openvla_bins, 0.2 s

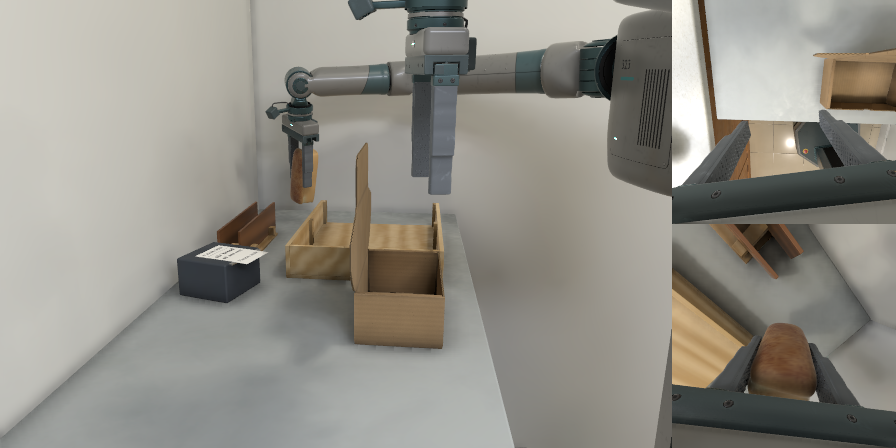R -96 -124 1591, -1 91 42, -50 -37 78, 65. L 113 -59 706, 1 97 26, -4 -26 97, 100. Base. Camera 415, -1 -97 -26

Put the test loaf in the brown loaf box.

127 112 123 128 128 128 127 128 128 128 128 128 128 199 128 128 128
